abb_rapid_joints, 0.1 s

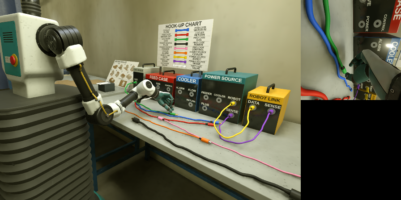R joints 15 10 94 -25 -60 -19, 535 -405 35, 11 -72 -69, 99 14 0, 12, tips 15 28 124, 15 66 125, 7 44 74, -10 40 66, -22 39 60. Torso joints 319. Base. Camera -378 -811 377, 82 50 -28, 53 -85 3
MoveAbsJ [15.0,9.6,93.8,-25.0,-59.8,-18.9], vmax, fine, tool0;
g_MoveTo 12.1;
Set_thumb [14.9,27.7,124.4];
Set_index [14.9,65.9,125.4];
Set_middle [6.6,43.7,73.7];
Set_ring [-10.1,40.3,66.0];
Set_little [-21.5,38.9,59.6];
Set_torso [318.6];
Set_base [0.0,0.0,0.0];

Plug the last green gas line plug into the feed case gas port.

MoveAbsJ [14.0,8.6,90.8,-28.7,-55.8,-16.8], vmax, fine, tool0;
g_MoveTo 12.4;
Set_thumb [15.6,27.1,124.3];
Set_index [14.9,66.0,125.3];
Set_middle [6.6,43.7,73.8];
Set_ring [-10.0,40.3,65.8];
Set_little [-20.8,38.7,59.2];
Set_base [-0.1,0.0,0.0];
